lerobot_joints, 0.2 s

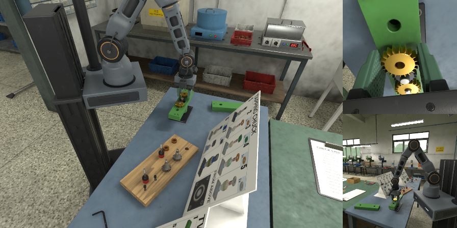R joints 19 27 133 0 20 -74, 367 -106 101, 0 0 -100, 81 -58 0, 43. Torso joints 587. Base. Camera 80 -898 645, 21 75 -63, 97 -26 1
{"j1.pos": 19.1, "j2.pos": 27.2, "j3.pos": 132.6, "j4.pos": 0.0, "j5.pos": 20.3, "j6.pos": -73.6, "grip.pos": 46, "t1.pos": 586.6, "forward.pos": 0.0, "left.pos": 0.0, "turn_left.pos": 0.0}

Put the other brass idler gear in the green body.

{"j1.pos": 19.1, "j2.pos": 28.1, "j3.pos": 132.5, "j4.pos": 0.2, "j5.pos": 19.6, "j6.pos": -73.8, "grip.pos": 35, "t1.pos": 586.6, "forward.pos": 0.0, "left.pos": 0.0, "turn_left.pos": 0.0}
